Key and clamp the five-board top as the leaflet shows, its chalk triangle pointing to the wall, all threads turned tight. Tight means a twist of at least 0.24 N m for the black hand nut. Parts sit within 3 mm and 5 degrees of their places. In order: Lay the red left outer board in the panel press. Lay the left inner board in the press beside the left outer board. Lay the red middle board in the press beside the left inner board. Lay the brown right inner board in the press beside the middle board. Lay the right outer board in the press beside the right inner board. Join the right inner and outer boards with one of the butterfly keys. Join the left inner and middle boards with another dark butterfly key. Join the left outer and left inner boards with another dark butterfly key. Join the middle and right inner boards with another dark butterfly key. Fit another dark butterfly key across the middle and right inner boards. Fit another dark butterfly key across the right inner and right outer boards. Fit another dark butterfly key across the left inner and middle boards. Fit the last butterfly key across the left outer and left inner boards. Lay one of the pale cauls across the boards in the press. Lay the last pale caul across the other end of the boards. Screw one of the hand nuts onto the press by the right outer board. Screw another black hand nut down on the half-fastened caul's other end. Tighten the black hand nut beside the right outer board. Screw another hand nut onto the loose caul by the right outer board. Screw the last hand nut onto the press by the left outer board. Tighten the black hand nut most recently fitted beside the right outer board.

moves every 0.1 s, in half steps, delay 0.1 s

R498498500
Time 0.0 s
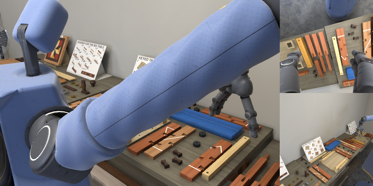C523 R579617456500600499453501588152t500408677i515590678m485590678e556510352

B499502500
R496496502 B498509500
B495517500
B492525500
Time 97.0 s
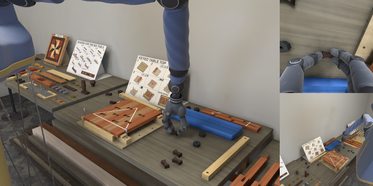C523 R542678549503599515422493562025t500476676i515522677m485525677e523507470

R498506498t500500499i500501500m500501501
Rt500498500i500503500m500503501
Rt500497500i500504500m500505501
Rt500496500i500505500m500505501
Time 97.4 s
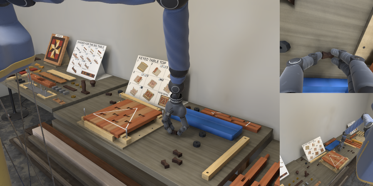C523 R542679549503599515422493562030t500474676i515524677m485529677e523507470

Rt500489500i500510500m500510501
Ri500509501m500510501
Rm500508500
Ri500504501m500502500
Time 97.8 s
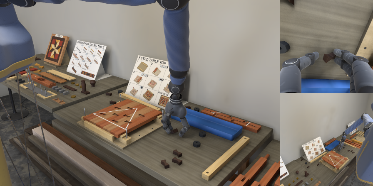C523 R542679549503599514422494562050t500464676i515533678m485539678e524508471

Ri500502500m500497500
Rm500495500
hold
hold
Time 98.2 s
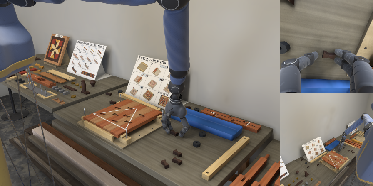C523 R542679549503599514422494562050t500463676i515535678m485536678e524508471

R498486498500498500500
R498474498500494500500
R500458500496486500500
R498442500494474500500
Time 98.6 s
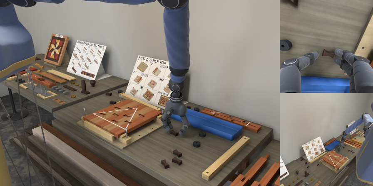C523 R542674549502599513418495558050t500463676i515535678m485536678e523505468

R496432502490458500500
R498428502486448500500
R498434502486448500500
R498444502488452498500
